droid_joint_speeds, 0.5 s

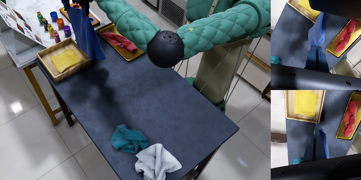R joints 107 57 -99 106 -77 91 109, 748 -321 381, -3 6 -100, -87 -49 -1, 2. L joints 97 8 -85 95 94 -92 26, 691 -228 383, 5 -5 -100, -87 -49 -2, 3. Torso joints 726. Base. Camera 992 712 1104, -30 -50 -81, -86 51 0

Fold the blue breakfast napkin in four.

[0.00, -0.08, 0.01, 0.10, 0.04, 0.02, -0.51, 0.96, 0.02, 0.07, 0.00, 0.24, 0.03, 0.00, 0.85, 0.96, 0.000, 0.000, 0.000, 0.000]
